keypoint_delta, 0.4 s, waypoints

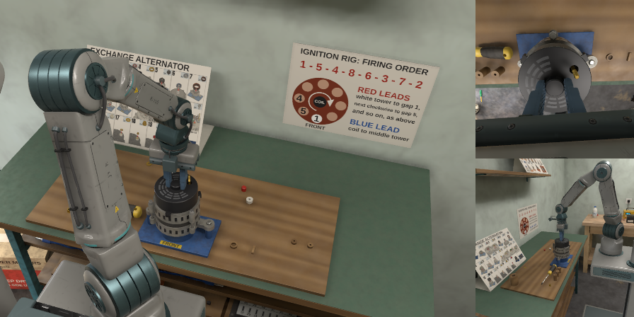R -116 886 890, 0 100 0, 98 0 -20, 27. Base. Camera 1087, 3 67 74, 100 -4 0

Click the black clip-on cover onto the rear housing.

R500510500513500497488500502 B500500500
